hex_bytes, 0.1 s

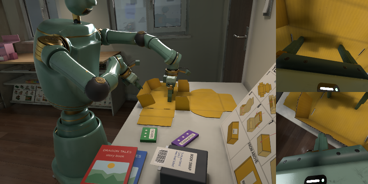R -10 382 1019, 55 79 28, 45 0 -89, 0. L 156 425 988, -5 100 1, -25 0 -97, 109. Base. Camera 440, -2 37 93, 100 6 0

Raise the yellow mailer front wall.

82A821802800800800FF8800800800800800800010800800800
